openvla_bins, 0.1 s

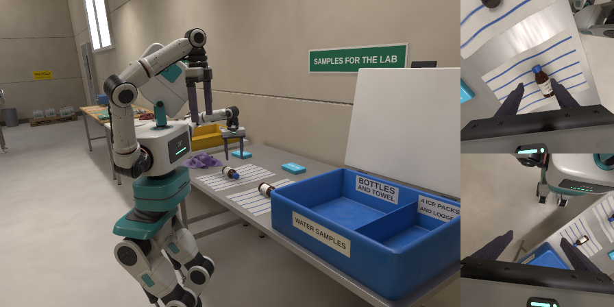R -99 -137 1185, 7 96 28, 28 -29 91, 128. L 23 19 1887, 5 93 36, -98 12 -16, 72. Base. Camera 687, -7 -96 -28

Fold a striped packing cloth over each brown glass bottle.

128 128 128 128 128 128 255 128 128 128 128 128 128 143 128 128 137
